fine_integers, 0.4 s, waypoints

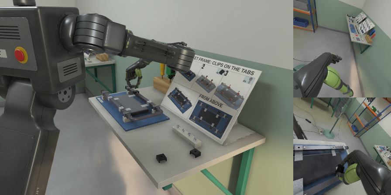R 464 -152 104, 1 0 -100, -10 100 0, 11, tips 16 29 124, 16 67 125, 6 45 63, -10 43 56, -22 42 50. L 333 481 368, 57 -50 -65, -45 -85 27, 96, tips 15 12 123, 21 -106 124, 4 -106 125, -13 -107 122, -28 -104 102. Base. Camera -515 -598 467, 87 33 -37, 36 -93 0
46406,-15225,10359,-1498,31232,29,1133,1585,2928,12420,1579,6655,12509,641,4466,6257,-1009,4343,5616,-2191,4202,5047,33288,48124,36759,24718,-4576,10016,9600,1503,1196,12309,2111,-10564,12424,399,-10617,12530,-1256,-10691,12154,-2816,-10436,10223,0,0,0

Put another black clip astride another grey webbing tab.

43122,-10409,10136,-8529,30088,52,0,1726,4326,12019,1746,5300,12135,643,4474,6258,-1020,4366,5613,-2154,4204,5037,33299,48123,36757,24720,-4589,10032,9600,1501,1195,12310,2111,-10563,12425,399,-10616,12531,-1257,-10692,12153,-2816,-10435,10223,-12,-4,0
